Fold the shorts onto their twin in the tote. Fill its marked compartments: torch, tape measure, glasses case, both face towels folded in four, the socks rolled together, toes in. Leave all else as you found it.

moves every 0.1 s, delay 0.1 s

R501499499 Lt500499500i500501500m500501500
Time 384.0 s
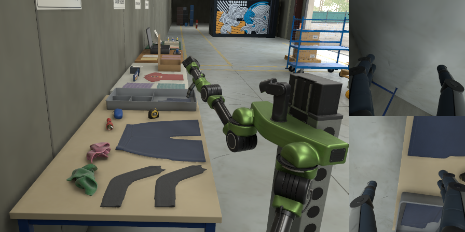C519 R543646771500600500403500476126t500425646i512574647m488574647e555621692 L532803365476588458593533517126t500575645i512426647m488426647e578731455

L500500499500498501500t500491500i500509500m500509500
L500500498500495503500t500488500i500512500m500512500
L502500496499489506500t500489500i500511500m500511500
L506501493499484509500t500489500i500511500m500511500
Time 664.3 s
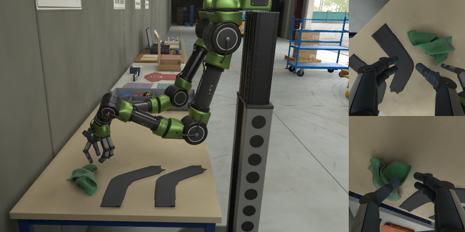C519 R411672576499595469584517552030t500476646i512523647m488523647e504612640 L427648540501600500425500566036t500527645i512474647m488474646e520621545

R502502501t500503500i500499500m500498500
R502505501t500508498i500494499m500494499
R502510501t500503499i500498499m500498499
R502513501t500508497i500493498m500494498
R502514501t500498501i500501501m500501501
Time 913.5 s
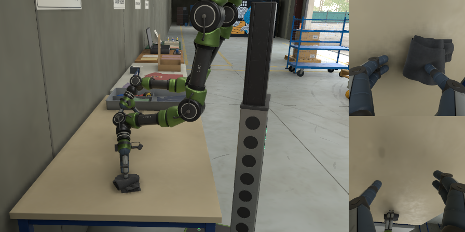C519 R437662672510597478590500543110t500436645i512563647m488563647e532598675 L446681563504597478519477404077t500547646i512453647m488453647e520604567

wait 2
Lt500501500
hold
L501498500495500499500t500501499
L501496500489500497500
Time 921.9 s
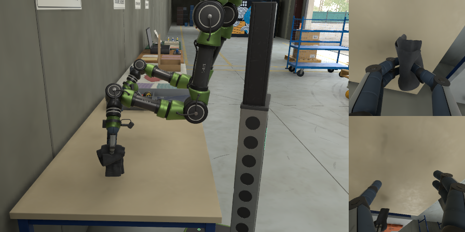C519 R442637672510597479590500543110t500436645i512563647m488563647e536600674 L435644544490600498520500402009t500513643i512487646m488487646e521605563

R507480500 L462471472501502501500
R507482500 L461474471501502501500
R506485500 L464479473501502501500
R505488500 L468483476
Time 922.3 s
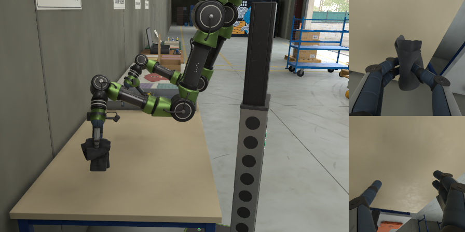C519 R444631672510597479590500543110t500436645i512563647m488563647e536600674 L421635536490599500517502402009t500513643i512486646m488487646e507602560

R504491500 L476488482500502500500
R504494501 L482491486
R503496501 L490495492
hold
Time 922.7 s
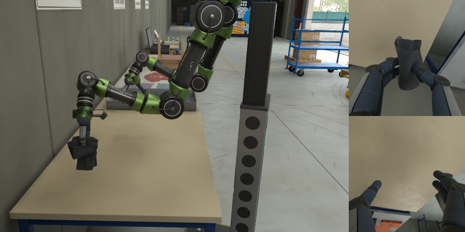C519 R445627672510597479590500543110t500436645i512563647m488563647e536600674 L411630529490599501515502401009t500513643i512486646m488487646e497598558

L500498499500500501500
hold
hold
hold
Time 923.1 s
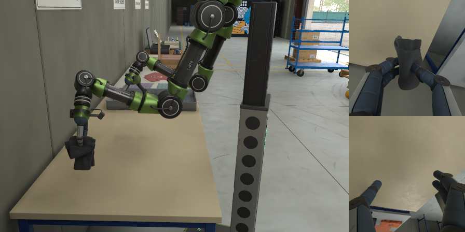C519 R446627672510597478590500543110t500436645i512563647m488563647e536600674 L410630528489599501515502401009t500513643i512486646m488487646e496598557

hold
hold
hold
hold
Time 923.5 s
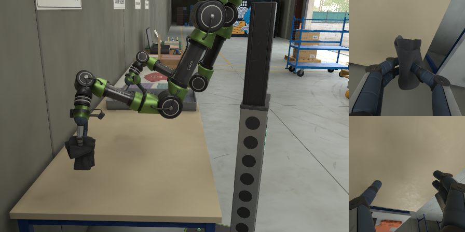C519 R446627672510597478590500543110t500436645i512563647m488563647e536600674 L410630528489599501515502401009t500513643i512486646m488487646e496598557

hold
hold
hold
hold
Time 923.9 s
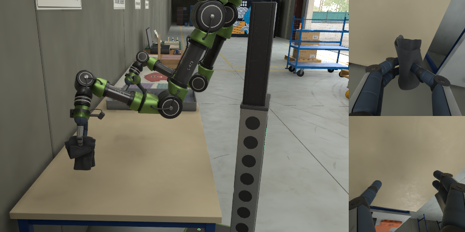C519 R446627672510597478590500543110t500436645i512563647m488563647e536600674 L410630528489599501515502401009t500513643i512486646m488487646e496598557

hold
hold
hold
hold
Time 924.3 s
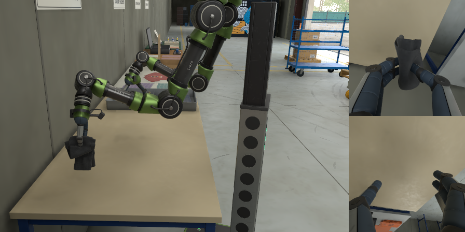C519 R446627672510597478590500543110t500436645i512563647m488563647e536600674 L410630528489599501515502401009t500513643i512486646m488487646e496598557

hold
hold
hold
hold
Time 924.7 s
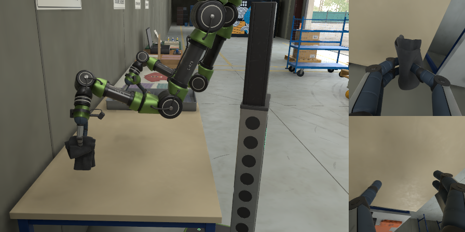C519 R446627672510597478590500543110t500436645i512563647m488563647e536600674 L410630528489599501515502401009t500513643i512486646m488487646e496598557

hold
hold
B501498499
B503491494
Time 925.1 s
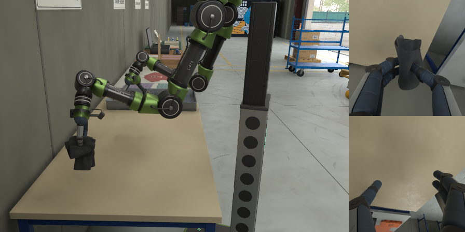C519 R446627672510597478590500543110t500436645i512563647m488563647e536600674 L410630528489599501515502401009t500513643i512486646m488487646e496598557

B507482487
B511472480
B514462474
B517453468
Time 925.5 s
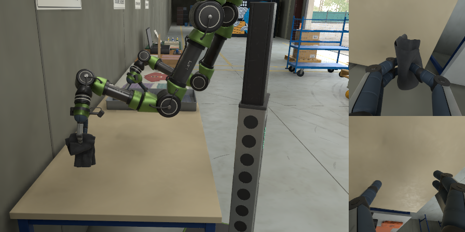C519 R447627681510597479592500540110t500436645i512563647m488563647e538600682 L407630539489599502512503401009t500513643i512486646m488487646e494598567

B519446463
B521441459
B522437456
B523434454
